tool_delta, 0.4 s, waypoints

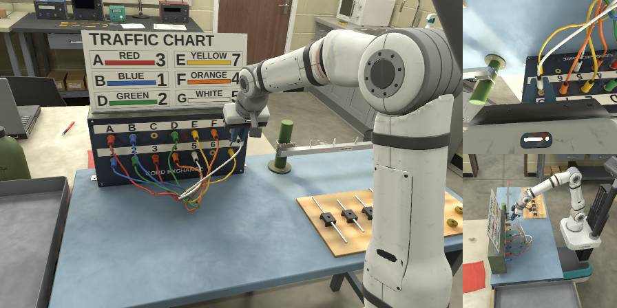R 51 435 811, -12 89 44, -96 1 -27, 13. Base. Camera 1464, 4 52 85, 100 -8 0

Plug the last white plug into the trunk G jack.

R491499505500500500487 B500500500
